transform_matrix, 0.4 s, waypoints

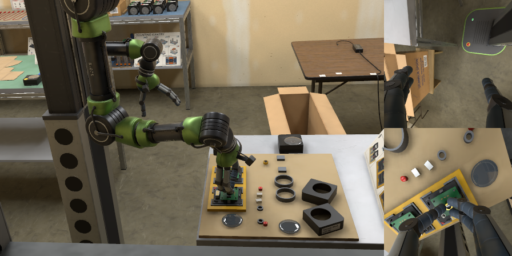R 424 -264 989, 0 0 -100, -43 -90 0, 3, tips 0 -12 143, 12 7 145, -12 9 146. L 136 220 1031, 34 0 -94, -94 0 -34, 126, tips 0 75 145, 12 -74 147, -12 -74 147. Base. Camera 489 -1396 1762, -13 88 -45, 99 11 -6
right matrix: 0.905 -0.426 -0.001 0.424 -0.426 -0.905 -0.002 -0.264 0.000 0.003 -1.000 0.989; gripper: 0.003; thumb: 0.000 -0.012 0.143; index: 0.012 0.007 0.145; middle: -0.012 0.009 0.146
left matrix: -0.003 -0.942 0.337 0.136 -1.000 0.002 -0.003 0.220 0.003 -0.337 -0.942 1.031; gripper: 0.126; thumb: 0.000 0.075 0.145; index: 0.012 -0.074 0.147; middle: -0.012 -0.074 0.147
base: 0.000 0.000 0.000

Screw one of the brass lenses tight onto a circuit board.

right matrix: 0.141 -0.990 0.002 0.424 -0.990 -0.141 0.000 -0.264 0.000 -0.002 -1.000 0.989; gripper: 0.000; thumb: 0.000 -0.011 0.144; index: 0.012 0.007 0.144; middle: -0.012 0.007 0.146
left matrix: -0.003 -0.941 0.338 0.136 -1.000 0.001 -0.004 0.220 0.003 -0.338 -0.941 1.031
